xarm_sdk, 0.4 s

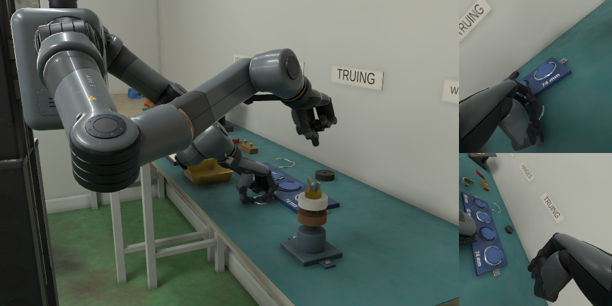R 564 -245 198, 34 -1 -94, 69 68 24, 0, tips 23 43 81, 23 47 124, 6 44 75, -13 40 67. L 482 -87 2, 10 2 -99, -96 -26 -10, 8, tips 16 -28 109, 25 -61 109, 6 -44 75, -13 -40 67. Camera 154 -1088 433, 23 93 -27, 97 -25 -1
right.set_servo_cartesian([564.3, -245.3, 197.6, 165.4, 13.8, 130.7])
right.set_gripper_position(0)
right.move_thumb(23.2, 43.5, 80.7)
right.move_index(23.5, 46.9, 123.7)
right.move_middle(5.6, 43.8, 75.1)
right.move_ring(-13.1, 40.0, 66.7)
left.set_servo_cartesian([482.0, -87.1, 2.1, -174.1, -0.3, -74.9])
left.set_gripper_position(70)
left.move_thumb(16.3, -27.8, 108.7)
left.move_index(25.2, -60.6, 109.1)
left.move_middle(5.6, -43.8, 74.8)
left.move_ring(-13.1, -40.4, 66.7)

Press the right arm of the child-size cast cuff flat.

right.set_servo_cartesian([565.5, -245.2, 196.8, 165.5, 13.8, 130.7])
right.move_thumb(23.5, 44.0, 79.9)
right.move_index(23.2, 47.2, 123.7)
right.move_middle(5.6, 43.8, 75.0)
right.move_ring(-13.0, 40.5, 66.3)
left.set_servo_cartesian([489.2, -85.3, 1.6, -173.9, -0.3, -74.6])
left.set_gripper_position(0)
left.move_thumb(18.9, -39.4, 104.6)
left.move_index(24.5, -60.7, 109.1)
left.move_middle(5.6, -43.8, 74.9)
left.move_ring(-13.2, -40.6, 66.2)
